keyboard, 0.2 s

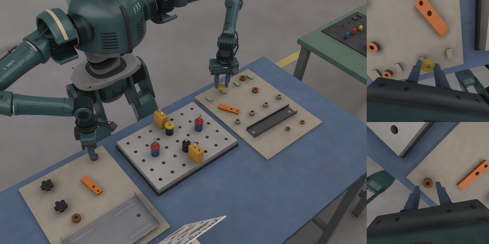R -288 1073 885, 0 100 0, 15 0 -99, 40. L 188 1066 1246, 0 100 0, -99 0 -15, 32. Base. Camera 1971, 2 72 69, 100 -3 0

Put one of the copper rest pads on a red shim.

L> a17 r23 s39 x32
